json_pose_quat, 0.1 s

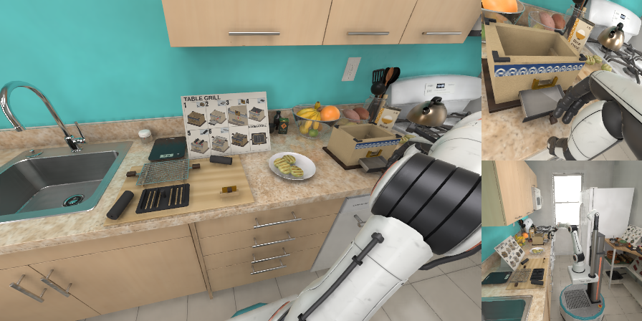R 378 -601 71, 20 11 -97, 61 -79 4, 35, tips 21 38 177, 34 94 178, 9 95 178, -14 56 93, -30 56 84. Base. Camera 24 129 506, 78 -23 -58, -29 -96 0
{"arm": {"position": [0.378, -0.601, 0.071], "rotation": [0.020, -0.939, -0.323, -0.113], "gripper": 0.035, "thumb": [0.021, 0.038, 0.177], "index": [0.034, 0.094, 0.178], "middle": [0.009, 0.095, 0.178], "ring": [-0.014, 0.056, 0.093], "little": [-0.030, 0.056, 0.084]}, "base": [0.000, 0.000, 0.000]}

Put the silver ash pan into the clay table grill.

{"arm": {"position": [0.370, -0.596, 0.068], "rotation": [0.021, -0.960, -0.249, -0.126], "gripper": 0.036, "ring": [-0.014, 0.057, 0.093]}}
